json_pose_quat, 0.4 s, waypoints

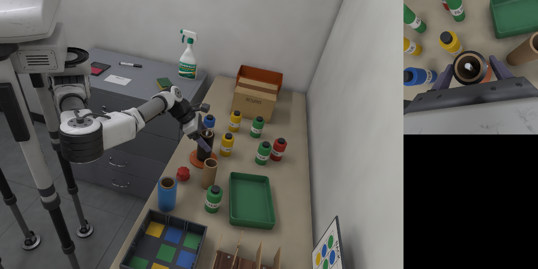R 685 -157 95, 62 -22 -76, -33 -95 1, 82. Base. Camera 366 -893 742, 29 74 -61, 95 -29 11
{"arm": {"position": [0.685, -0.157, 0.095], "rotation": [0.062, 0.925, -0.153, 0.343], "gripper": 0.082}, "base": [0.000, 0.000, 0.000]}

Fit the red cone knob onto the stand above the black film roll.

{"arm": {"position": [0.682, -0.156, 0.107], "rotation": [0.063, 0.926, -0.153, 0.339]}}
